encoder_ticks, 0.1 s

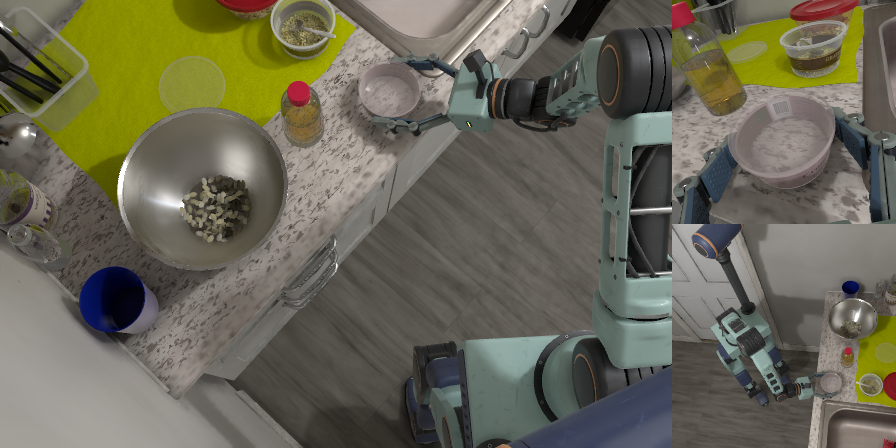R joints -2 50 -3 116 103 63 15, 534 231 33, 31 85 -43, 94 -34 1, 100. Torso joints 420. Camera 14 338 1137, 26 0 -97, -5 -100 -1
2025,2621,2008,3363,3220,2767,2221,100,420

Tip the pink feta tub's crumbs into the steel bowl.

2025,2625,2009,3362,3223,2766,2216,98,420
